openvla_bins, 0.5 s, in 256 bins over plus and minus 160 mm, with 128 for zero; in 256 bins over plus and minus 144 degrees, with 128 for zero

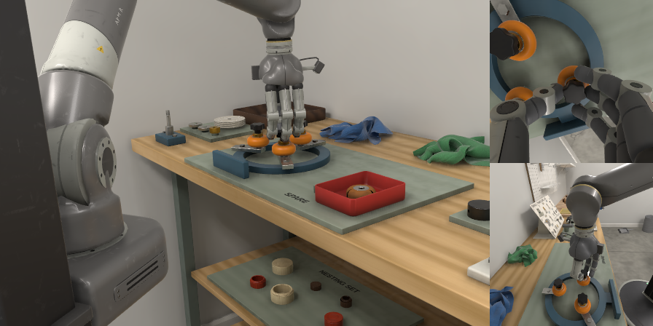R 88 -79 1263, 6 96 28, 13 28 -95, 27, tips 0 -22 175, 30 12 175, 0 28 179, -30 12 175. Base. Camera 390, -6 -96 -28

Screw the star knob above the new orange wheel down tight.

129 128 128 130 154 136 20 128 128 128 128 128 128 128 128 128 128 128 128 128 128 128
